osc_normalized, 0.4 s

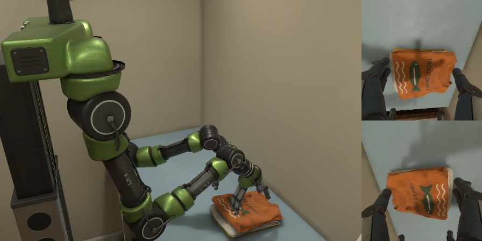R 588 -111 940, 12 0 -99, -99 -4 -12, 126, tips 0 -73 146, 12 72 147, -12 72 147. L 586 51 941, 11 0 -99, 99 1 11, 126, tips 0 73 145, 12 -72 147, -12 -72 147. Base. Camera 43 -937 1693, 29 87 -39, 94 -33 -3

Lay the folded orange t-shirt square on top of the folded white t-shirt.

[-0.093, 0.006, -0.018, 0.012, -0.126, 0.000, -0.69, 0.000, 0.051, 0.006, 0.000, -0.040, 0.013, 0.000, -0.038, 0.011, -0.100, -0.012, -0.018, 0.005, -0.127, 0.007, -0.68, 0.000, -0.053, 0.010, 0.000, 0.044, 0.006, 0.000, 0.041, 0.014, 0.000, 0.000, 0.000]
